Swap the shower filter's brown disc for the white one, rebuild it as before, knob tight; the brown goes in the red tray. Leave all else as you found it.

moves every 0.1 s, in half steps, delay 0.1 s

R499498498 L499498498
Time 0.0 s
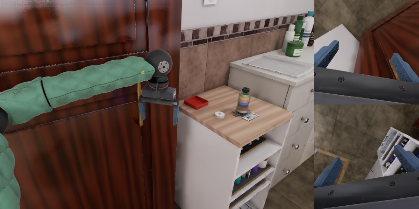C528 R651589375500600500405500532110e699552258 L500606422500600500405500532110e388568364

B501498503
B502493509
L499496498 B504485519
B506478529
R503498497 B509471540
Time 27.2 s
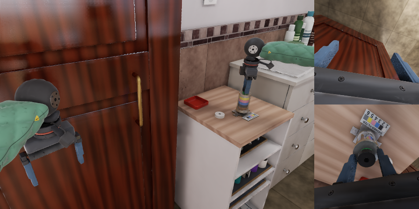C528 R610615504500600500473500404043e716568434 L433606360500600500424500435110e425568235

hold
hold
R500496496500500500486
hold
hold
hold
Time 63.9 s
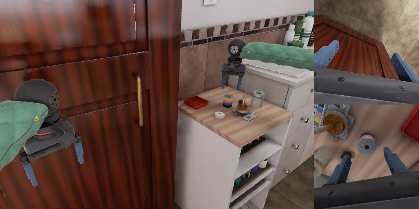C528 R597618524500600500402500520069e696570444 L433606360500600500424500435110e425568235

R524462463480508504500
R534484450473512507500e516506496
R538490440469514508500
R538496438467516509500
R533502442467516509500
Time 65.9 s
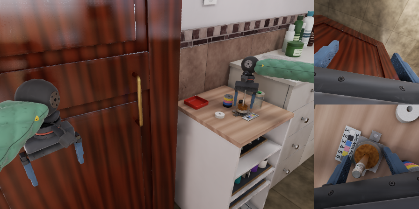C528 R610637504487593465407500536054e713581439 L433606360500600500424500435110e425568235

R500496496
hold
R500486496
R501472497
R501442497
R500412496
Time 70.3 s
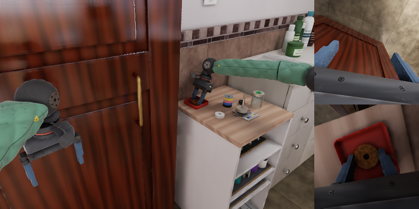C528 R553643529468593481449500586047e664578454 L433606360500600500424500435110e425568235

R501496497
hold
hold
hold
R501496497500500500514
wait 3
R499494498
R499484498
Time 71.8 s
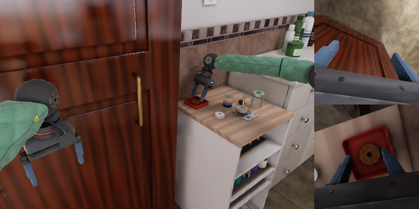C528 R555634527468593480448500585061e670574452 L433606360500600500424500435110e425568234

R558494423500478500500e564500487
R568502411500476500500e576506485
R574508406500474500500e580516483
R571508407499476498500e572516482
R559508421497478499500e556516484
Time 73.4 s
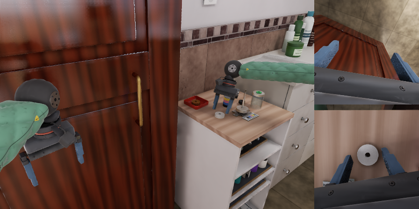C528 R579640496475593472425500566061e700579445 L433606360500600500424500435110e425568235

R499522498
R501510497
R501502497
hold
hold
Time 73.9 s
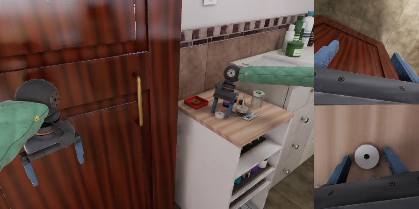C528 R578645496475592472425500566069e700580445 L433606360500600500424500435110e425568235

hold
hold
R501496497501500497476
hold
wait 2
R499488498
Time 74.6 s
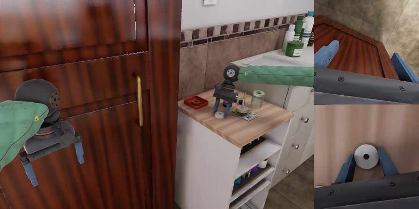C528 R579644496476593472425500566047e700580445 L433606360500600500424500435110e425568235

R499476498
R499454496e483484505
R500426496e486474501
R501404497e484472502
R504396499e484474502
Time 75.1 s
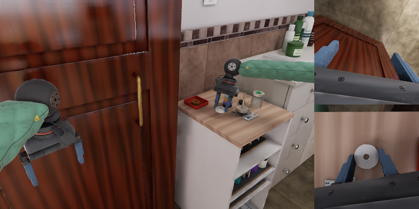C528 R579631496476593472425500566047e700576444 L433606360500600500424500435110e425568235

R513402501500494500500e487476501
R533420506500488500500e495480498
R559438513500480500500
R581452519500474500500
R598456524500468500500
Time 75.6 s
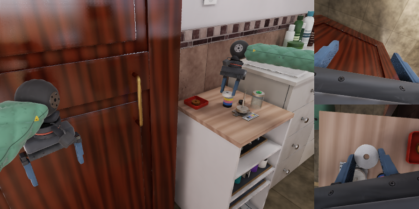C528 R589613499479593469417500556047e704572442 L433606360500600500424500435110e425568235

R599462523500468500500e519504493
R585468518500472500500e509498496
R563478513500478500500e502498499
R535494507499486498500
R521508504
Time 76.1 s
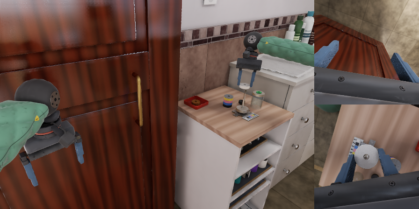C528 R608607503486593465407500537047e710573439 L433606360500600500424500435110e425568235

R508514499
hold
hold
hold
hold
R499502498
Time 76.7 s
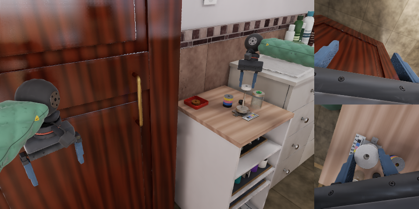C528 R610609504487593465407501537047e711574439 L433606360500600500424500435110e425568235

R499510498503498501500
R501516497
R501520497500500500500
R499532498
R499544498
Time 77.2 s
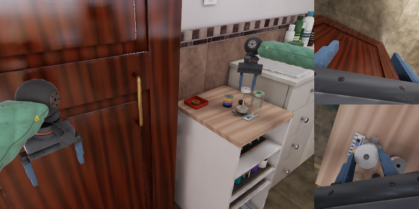C528 R609615504487593465407500536047e711576439 L433606360500600500424500435110e425568235

R501552497
R501556497e493510505
R499554498
R499554498
R499548498
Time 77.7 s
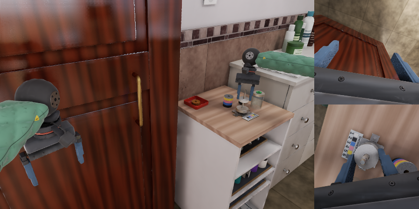C528 R610630504487593465407500536047e712580439 L433606360500600500424500435110e425568235

R501540497
R499526498
R499516498
R499506498
hold
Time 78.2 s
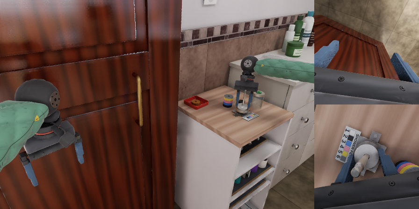C528 R609637504487593465407501536047e712582439 L433606360500600500424500435110e425568235

hold
R501496497500500500523
hold
hold
R499496496
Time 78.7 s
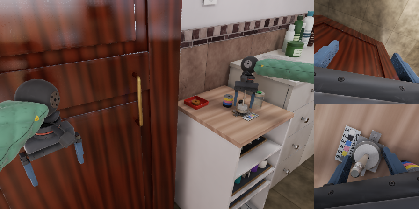C528 R610637504487593465407500536070e712582439 L433606360500600500424500435110e425568235

R499494496
R499482496
R499468498
R495452504e478482509
R491442510502500499500e470476512
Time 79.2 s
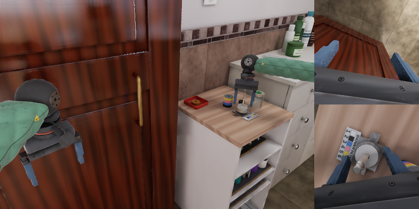C528 R609632504487593465407500536070e712581439 L433606360500600500424500435110e425568235

R484450519512496497500e465474514
R481470527521490494500
R473484541527486492500
R467488552530486490500
R462490556532486489500
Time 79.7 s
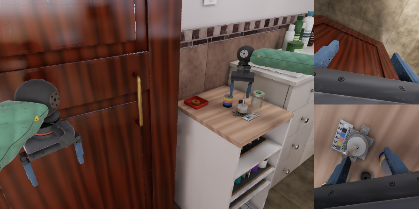C528 R603625513494598480404500528070e704575442 L433606360500600500424500435110e425568235

R463492553531486492500e441474519
R469494542526488494500e452482515
R481498529520490496500e464490512
R491508514512496497500
R494516507
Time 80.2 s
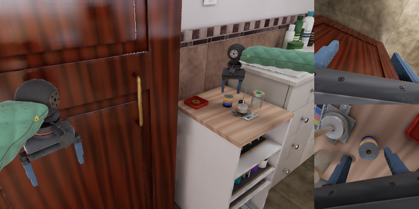C528 R597626524500600500402500520070e697571444 L433606360500600500424500435110e425568235

R496512501
hold
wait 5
R501496497
hold
hold
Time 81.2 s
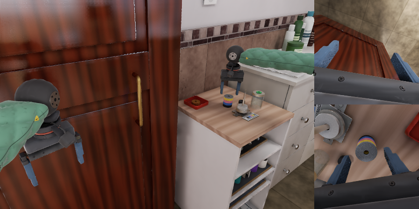C528 R597628524500600500402500520070e696572445 L433606360500600500424500435110e425568235

hold
R500512496
R501532497
R501558497
R499572498
R499562498
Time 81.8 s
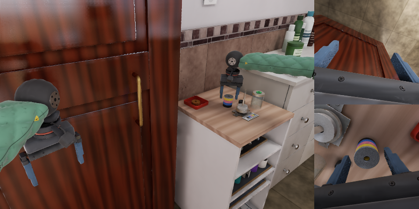C528 R597639524500600500402500520070e697576446 L433606360500600500424500435110e425568235

R501538497
R501514497
hold
hold
hold
R499496498500500500475
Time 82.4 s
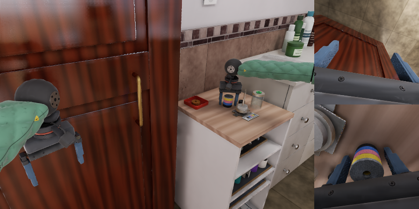C528 R597644524500600500402500520070e697578446 L433606360500600500424500435110e425568235

hold
hold
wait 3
R501492497500500500496
R501480497e484490504
R501464497501500502500
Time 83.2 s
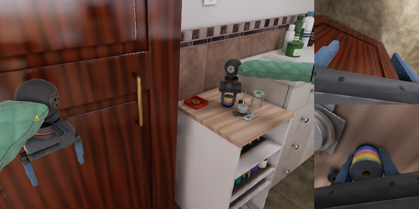C528 R597644524500600500402500520048e697577446 L433606360500600500424500435110e425568235

R499440496
R500426496
R499414496
R499414498e479472502
R500414496e477470503
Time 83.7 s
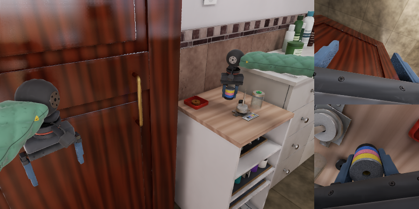C528 R597628524499600500402499520048e697572445 L433606360500600500424500435110e425568235

R505416491499498498500e481474501
R515428477500494500500e499482496
R524438458500490500500
R542452434500484500500
R553462421500480500500
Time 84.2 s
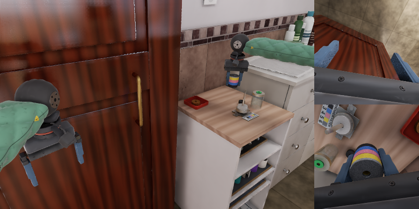C528 R600612520500600500401500516048e700568442 L433606360500600500424500435110e425568235

R550476426500482500500
R536484440500484500500
R521502461
R509514479
Re494496502
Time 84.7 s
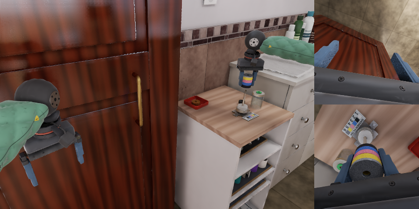C528 R610608504499600501400499502048e715573436 L433606360500600500424500435110e425568235

R500502496
hold
hold
hold
R499504498
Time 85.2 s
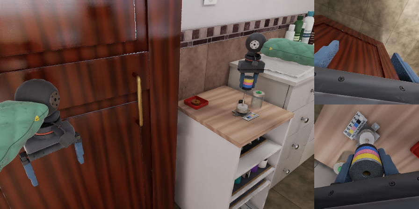C528 R610609504499600500400499502048e716573436 L433606360500600500424500435110e425568235

R499510498
R499518498
R499522498
R501536497
R501548497
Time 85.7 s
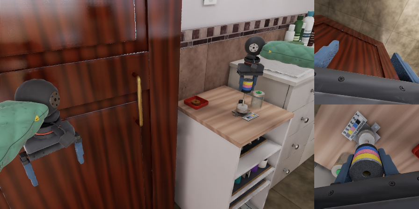C528 R610614504499600500400499502048e716575436 L433606360500600500424500435110e425568235

R501560497
R499558498
R499554496e488508509
R500546496e490502506
R501530497e490502506
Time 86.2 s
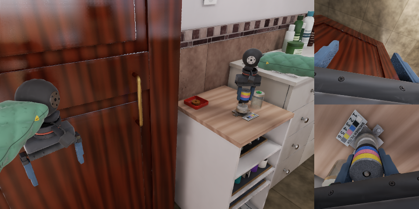C528 R610630504500600500400500502048e717578436 L433606360500600500424500435110e425568235

R501518497
hold
R501500497
hold
hold
R499496498500500500531
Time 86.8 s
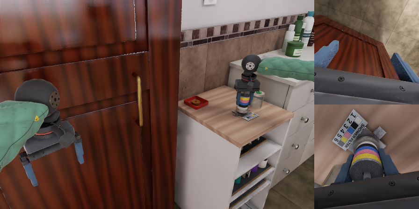C528 R610634504500600500400500502048e718579436 L433606360500600500424500435110e425568235

hold
hold
hold
hold
hold
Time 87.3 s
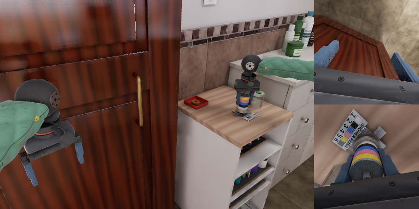C528 R610634504500600500400500502048e717579436 L433606360500600500424500435110e425568235

hold
hold
R501496497
R501488497
R500472496
R499442496
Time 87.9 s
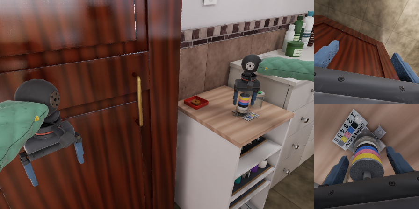C528 R610633504500600500400500502079e717579436 L433606360500600500424500435110e425568235

R499414498
R507404501
R516410507500498500500e484472504
R538436519499494498500
R560460536500486500500
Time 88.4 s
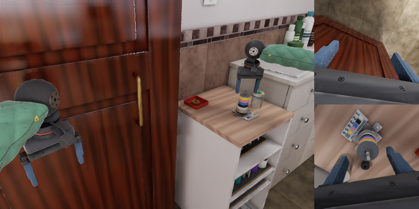C528 R612613505499600500400499501079e717574435 L433606360500600500424500435110e425568235

R581486547500482500500
R588498553502480499500
R579512546502484499500
R561530534502488499500e509510496
R535540518
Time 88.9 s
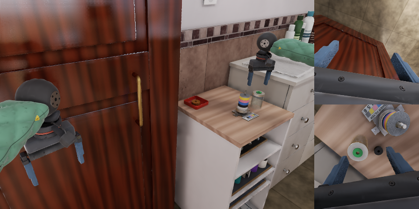C528 R632613518499600500401499487079e724579432 L433606360500600500424500435110e425568235

R516540507
R504526500500500500500
hold
R501498497
hold
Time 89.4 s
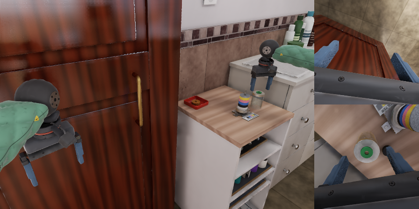C528 R635620520500600500401500485079e725581431 L433606360500600500424500435110e425568235

hold
R499504498
R499518498
R499536498
R499550498
